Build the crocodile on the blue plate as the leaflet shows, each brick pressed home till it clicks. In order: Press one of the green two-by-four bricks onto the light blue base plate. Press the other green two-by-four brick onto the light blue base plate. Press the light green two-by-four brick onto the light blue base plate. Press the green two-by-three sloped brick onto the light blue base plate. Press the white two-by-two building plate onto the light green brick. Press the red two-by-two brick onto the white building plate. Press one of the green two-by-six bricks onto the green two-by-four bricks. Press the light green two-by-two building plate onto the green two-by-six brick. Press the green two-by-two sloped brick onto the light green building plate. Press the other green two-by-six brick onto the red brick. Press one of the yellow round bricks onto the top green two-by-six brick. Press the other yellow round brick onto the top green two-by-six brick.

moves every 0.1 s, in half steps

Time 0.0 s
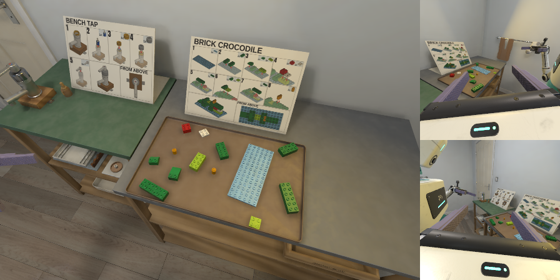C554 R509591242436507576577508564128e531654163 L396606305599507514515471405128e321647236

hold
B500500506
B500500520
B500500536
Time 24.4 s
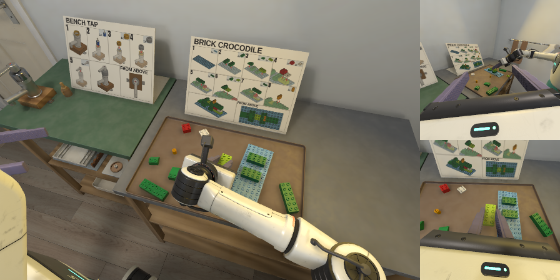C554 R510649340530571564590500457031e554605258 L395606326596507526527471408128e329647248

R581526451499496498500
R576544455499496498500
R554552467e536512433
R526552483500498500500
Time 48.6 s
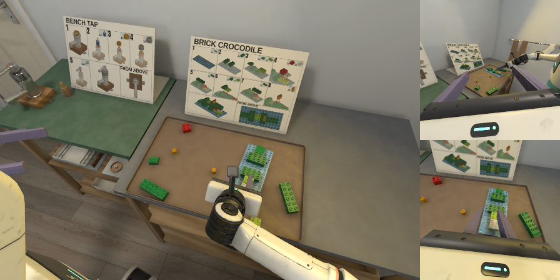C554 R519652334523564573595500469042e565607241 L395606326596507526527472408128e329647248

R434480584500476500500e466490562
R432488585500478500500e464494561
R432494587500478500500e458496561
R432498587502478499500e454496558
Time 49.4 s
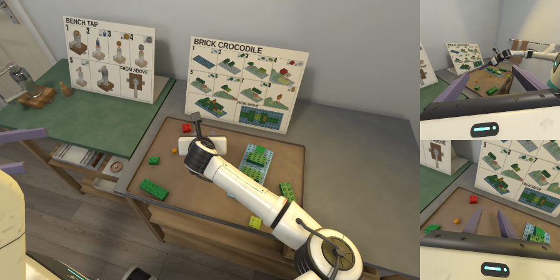C554 R490650372498565576600500502046e544605268 L395606326596507526527471408128e330647248

R433518582502478499500
R435526582500476500500
R440530578500476500500
R456536557502480499500
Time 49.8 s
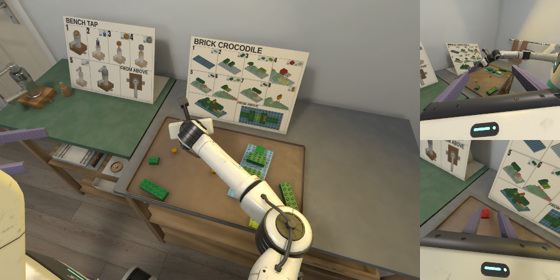C554 R476655390485565575598500520046e528607278 L395606326596507526527471408128e330647248

R473536532503484501500
R488526515
R498510505502498499500
hold
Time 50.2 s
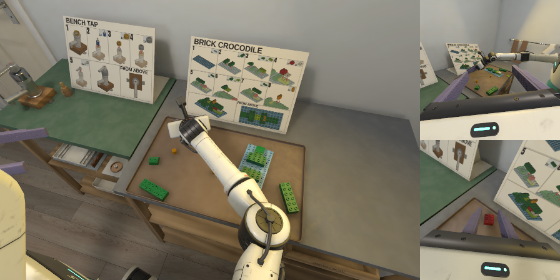C554 R472660395480564574596500527046e522610279 L395606326596507526527471408128e330647248

hold
hold
hold
R500502500
hold
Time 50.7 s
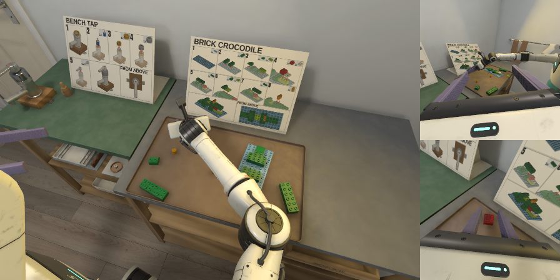C554 R472660395480564574596500527046e522610279 L395606326596507526527471408128e330647248

R500502500
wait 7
R500498500
hold
hold
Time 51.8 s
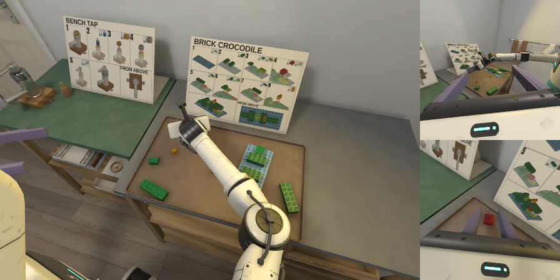C554 R472660395480564574596500527046e522610279 L395606326596507526527471408128e330647248

hold
R502518499498498501500
R501536497
R499536498500498500500
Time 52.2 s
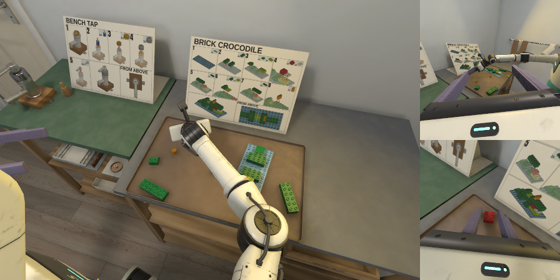C554 R472665394479565573596500528046e522612279 L395606326596507526527471408128e330647248

R498522501e497506499
R500510500
hold
hold
R500502500500500500460
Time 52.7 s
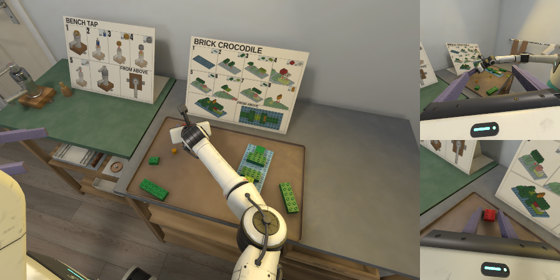C554 R472667394479564574596500528046e522613279 L395606326596507526527471408128e329647248

R500502500500500500460
R500500500500500500460
R500500500500500500462
hold
R500500500
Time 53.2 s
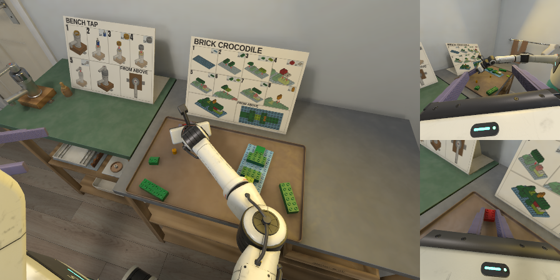C554 R472667394479564574596500528031e522613279 L395606326596507526527471408128e329647248

R500496500
R500476500
R503452497500502500500
R522440478500512500500
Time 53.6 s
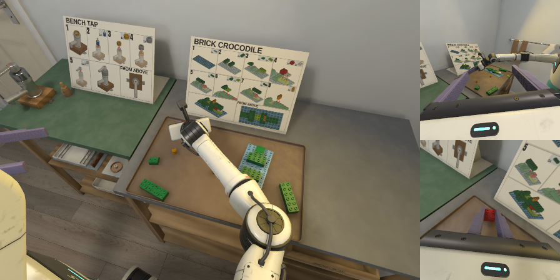C554 R473660393480564574596500526031e523610279 L395606326596507526527471408128e329647248

R545440457500522500500
R562454441500524500500
R570472432498524501500
R574482426498524501500e571488454
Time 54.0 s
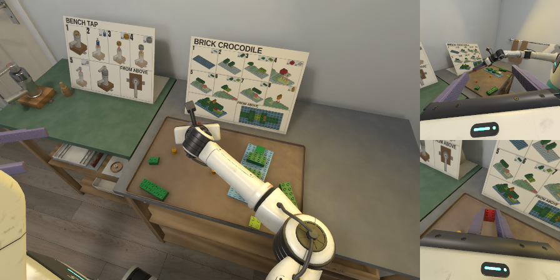C554 R486651380493564577600500509031e537606272 L395606326596507526527471408128e329647248

R575488423498524501500e566490452
R575494423500522500500e561496450
R573498424500522500500e556500447
R575502423498524501500e550502447
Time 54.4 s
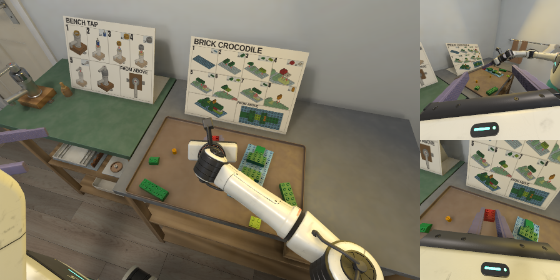C554 R502649363506564577600501492031e551605261 L395606326596507526527471408128e329647248

R575504423497524499500e547498446
R575508423497524499500
R575512423498524501500
R575520422498524501500
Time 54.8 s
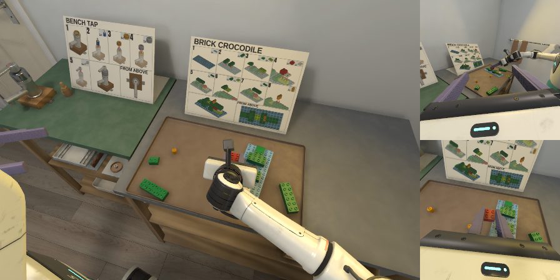C554 R518651346519564574597501474031e561605248 L395606326596507526527471408128e329647248

R570526427499526498500
R553532444499524498500e517512464
R534534465500518500500
R516522484498510501500
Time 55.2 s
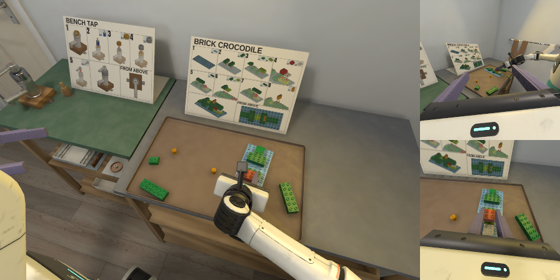C554 R528656336530564571592500461031e565608240 L395606326596507526527471408128e329647248

hold
R500500500
hold
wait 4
R499504496
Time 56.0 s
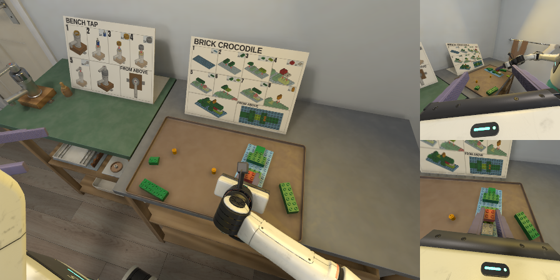C554 R529657335531564570591500460031e565609240 L395606326596507526527471408128e329647248

R498506494
R498506494
R499506498
R500508500
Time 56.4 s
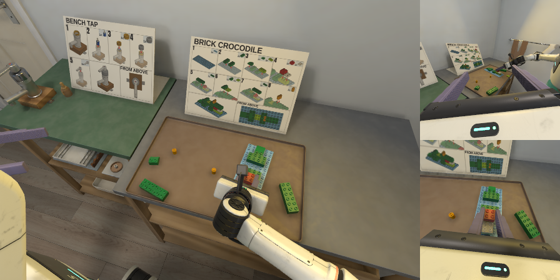C554 R528659335531564570591500460031e565609239 L395606326596507526527471408128e329647248

R500512500
R500522500
R500528500498500501500
R500530500494500502500
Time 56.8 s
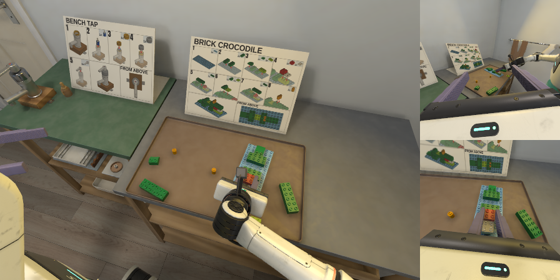C554 R528661335531564571592500460031e565611239 L395606325596507526527472408128e329647248

R499528498
R499528498493500504500
R499526498
R499520498494500502500
R499512498496500501500
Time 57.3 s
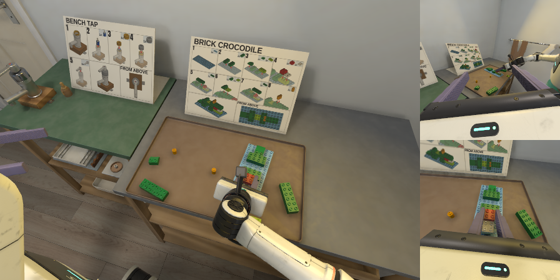C554 R528661335531564570591500460031e565611239 L395606325596507526527472408128e330647248

R499510498
hold
R499510498498500501500
hold
hold
R499506498
R500502500500500500511
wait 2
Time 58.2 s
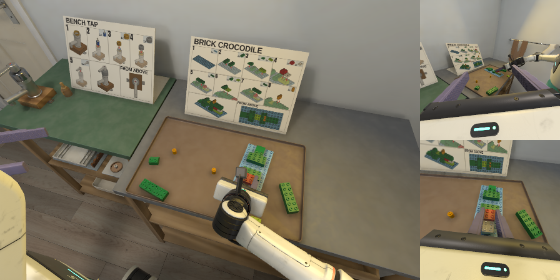C554 R528661335531564571591500460031e565611239 L395606326596507526527471408128e329647248

hold
hold
R500500500
hold
hold
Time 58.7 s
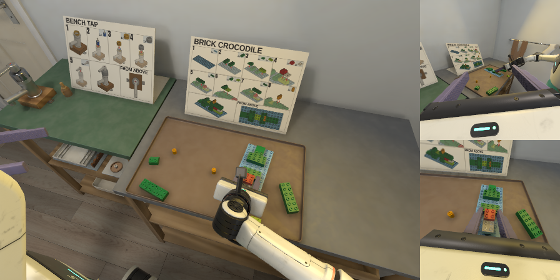C554 R528661335531564570591500460042e565611239 L395606326596507526527471408128e329647248

R500478500
R504456499500498500500e507474496
R523446492500486500500e525460456
R543450483500474500504e536458414
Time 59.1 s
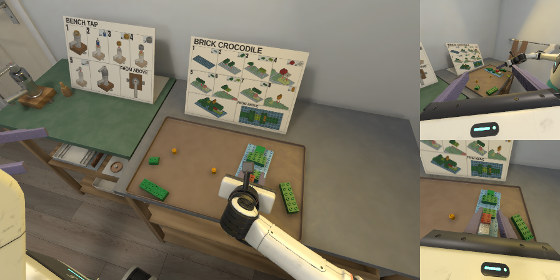C554 R532652334526564572594500466042e567606236 L395606326596507526527471408128e329647248

R561468475498470501500
R567486473498470501500
R571500472500470500500
R572512471500470500500
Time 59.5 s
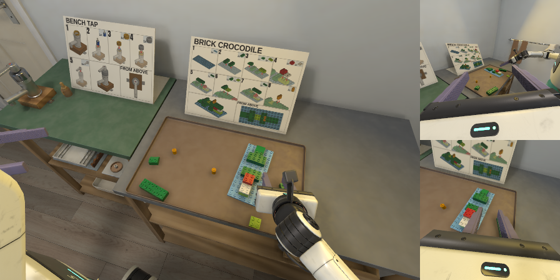C554 R546650327509565576599500488046e573601211 L395606326596507526527471408128e330647248

R571528472500470500500
R561540475500470500500
R542544481500478500500
R522540490502486499500
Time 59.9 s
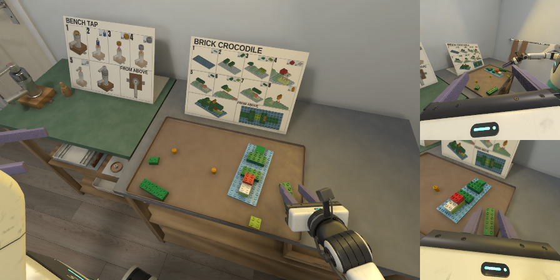C554 R558658323495564576600500507046e572600198 L395606326596507526527471408128e330647248

R507524496500492500500
R501510497
hold
hold
hold
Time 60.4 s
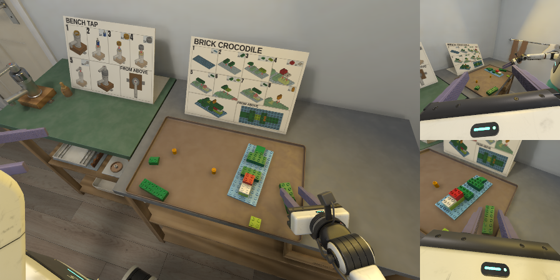C554 R558660322493564576600500509046e572600198 L395606326596507526527471408128e330647248

R500518500
R500534500
R500536500
R498524501
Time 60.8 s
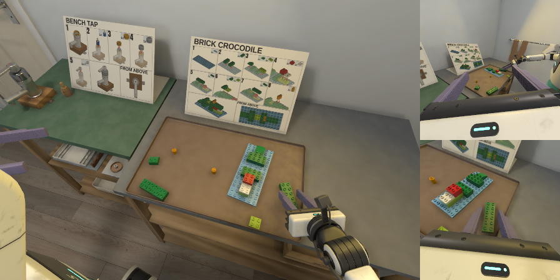C554 R558665322493565576600500509046e572602199 L395606326596507526527471408128e330647248

R498512501
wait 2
R500500500500500500460
R500500500500500500460
R502500499500500500460
hold
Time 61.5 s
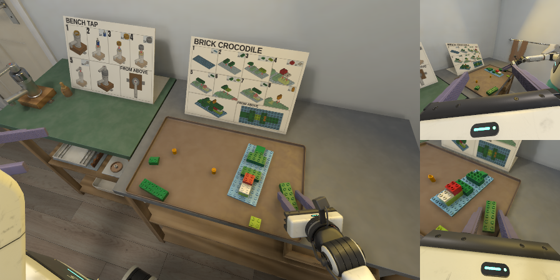C554 R558667322493564576600500509046e572603199 L395606326596507526527471408128e330647248

hold
R500500500500500500469
R500496500
R500478500
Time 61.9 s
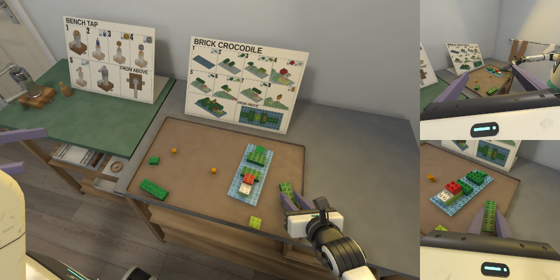C554 R558667322493564576600500509031e572602199 L395606326596507526527471408128e330647248

R498456501e501484496
R492434509500506500500e502478499
R486424520500514500500
R470432536500520500500
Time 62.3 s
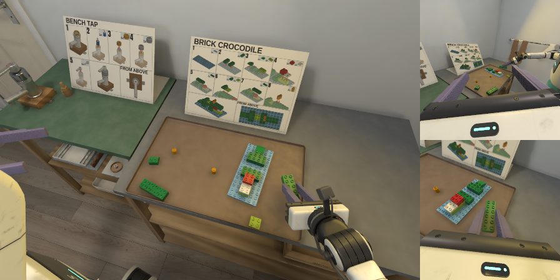C554 R557654324497564576600500504031e572599200 L395606326596507526527471408128e329647248

R458448550500526500500
R451464561500528500500
R448478564502530499500
R448494564502530499500
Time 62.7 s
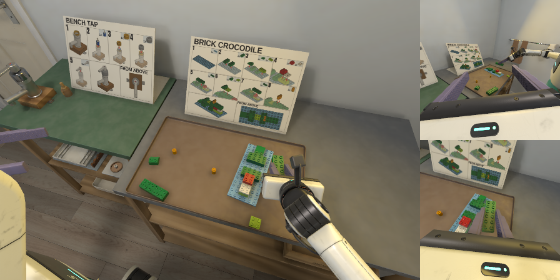C554 R546645337512565575599500484031e572599219 L395606326596507526527471408128e329647248

R447508562500530500500e469510620
R452530557500528500500e460516613
R461548547502526499500e457526595
R477554527502518499500
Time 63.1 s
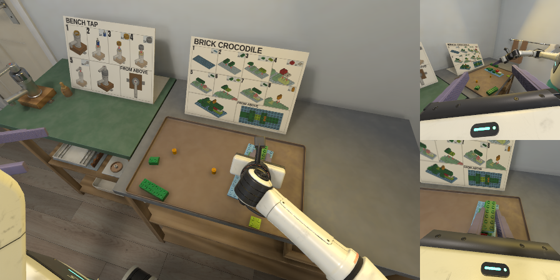C554 R536651349528564571593500463031e564603243 L395606326596507526527471408128e329647248

R492546507500508500500
R497528499
hold
R500500500500500500500
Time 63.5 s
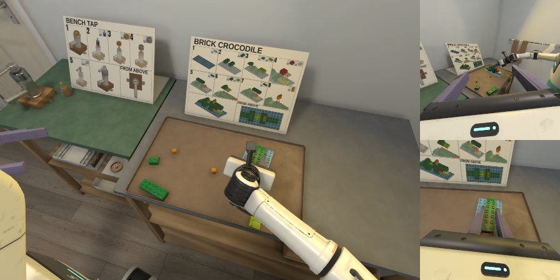C554 R535658350531564570592500460031e562607246 L395606326596507526527471408128e330647248

hold
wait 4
R499502498
R498504494
R498506494
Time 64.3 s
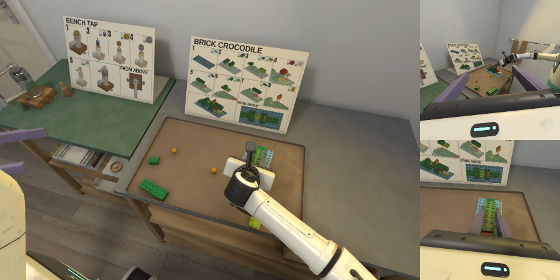C554 R535658350531564570591500460031e562607245 L395606326596507526527471408128e330647248

R499506498
R500510500
R500512500
R500512500
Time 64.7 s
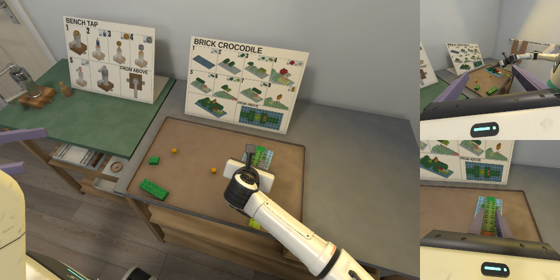C554 R535660349531564570591500460031e562608245 L395606326596507526527471408128e330647248

R500510500
R500510500
hold
hold
R500528500498500501500
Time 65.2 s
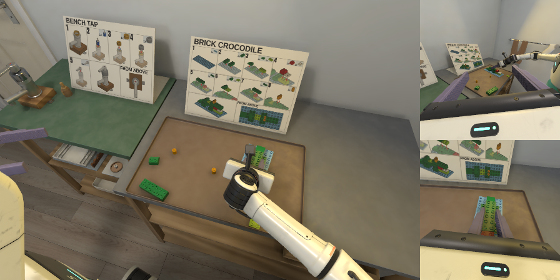C554 R535660350531564570591500460031e562608245 L395606325596507526527472408128e330647248

R500542500496500501500
R499544498492500503500
R499542498491500505500
R499542498489500506500
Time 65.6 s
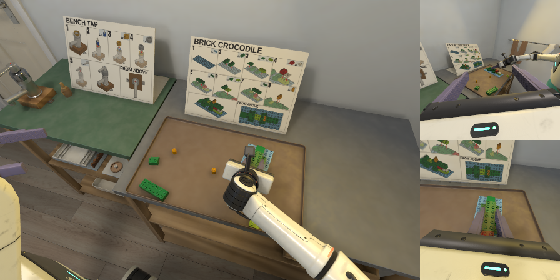C554 R535661350531563571591500460031e562609245 L395606325596507526527472408128e330647248

hold
R499530498492500503500
R499522498494500502500
R499518498496500501500
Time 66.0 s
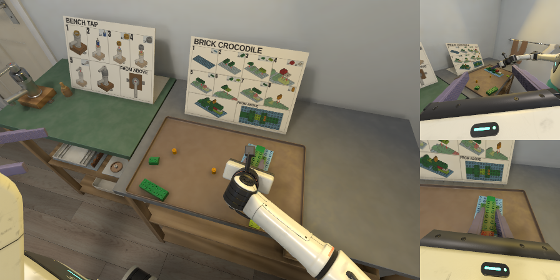C554 R535661350531564571591500460031e562609245 L395606325596507526527472408128e330647248

hold
hold
R499510498498500501500
R500502500500500500511
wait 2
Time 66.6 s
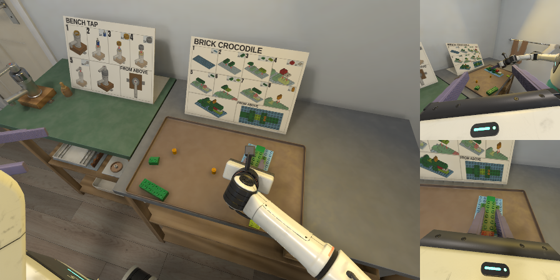C554 R535661350531564571591500460031e562609245 L395606326596507526527471408128e329647248

hold
hold
R500498500
hold
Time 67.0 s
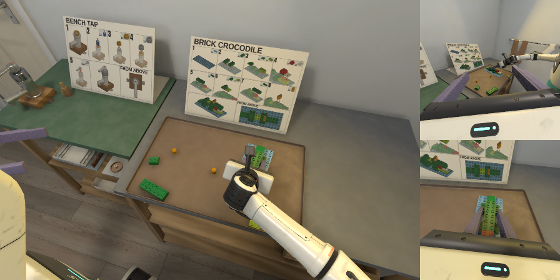C554 R535661350531564571591500460042e562609245 L395606326596507526527471408128e330647248

hold
hold
R500476500e501480504
R500452494498500501500
R497444461494498502500
